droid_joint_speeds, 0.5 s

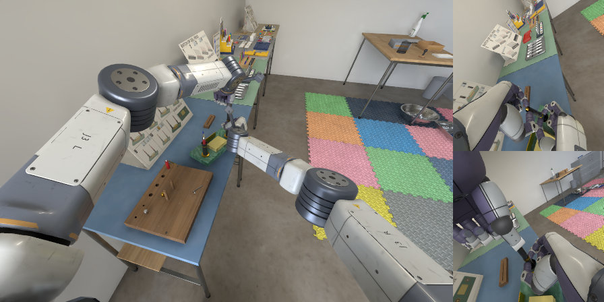R joints 69 -11 -86 35 0 -36 156, 799 153 871, 57 69 -44, 77 -64 0, 0, tips 18 35 107, 19 55 108, 7 45 62, -10 43 56, -22 42 51. L joints 99 9 -116 43 81 -60 63, 793 150 939, 0 2 -100, -93 -38 -1, 3, tips 17 -33 107, 18 -59 108, 6 -44 74, -10 -40 66, -22 -39 60. Torso joints 632. Head 12 44. Camera 130 18 1348, 71 15 -69, 20 -98 0

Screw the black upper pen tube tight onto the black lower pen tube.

[0.00, -0.01, 0.00, -0.01, 0.00, 0.00, 0.00, 1.00, 0.000, 0.000, 0.000, 0.000, 0.000, 0.000, 0.000, 0.000, 0.000, 0.000, 0.000, 0.000, 0.000, 0.000, 0.000, -0.06, -0.15, 0.01, -0.24, -0.05, -0.22, 0.26, 1.00, 0.003, -0.019, -0.013, 0.004, 0.021, -0.012, 0.000, 0.000, -0.007, 0.000, 0.000, -0.006, 0.002, 0.000, -0.006, 0.000, 0.00, 0.00]
